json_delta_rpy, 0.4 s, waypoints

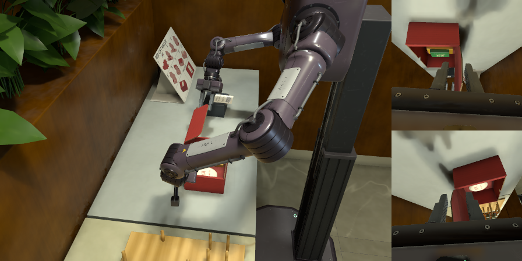R 408 -219 166, 12 63 -77, -96 26 6, 32. L 432 222 181, 5 -72 -69, 100 -2 9, 29. Base. Camera 245 1082 1027, 13 -79 -60, -99 -15 -2

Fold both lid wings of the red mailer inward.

{"right": {"position": {"x": 29.8, "y": 9.1, "z": 6.7}, "rotation": {"roll": 3.9, "pitch": -5.4, "yaw": 13.4}}, "left": {"position": {"x": 14.6, "y": 6.4, "z": -9.6}, "rotation": {"roll": 1.2, "pitch": 4.4, "yaw": 0.1}}, "base": {"forward": 0.1, "left": -0.1, "turn_left": 0.0}}
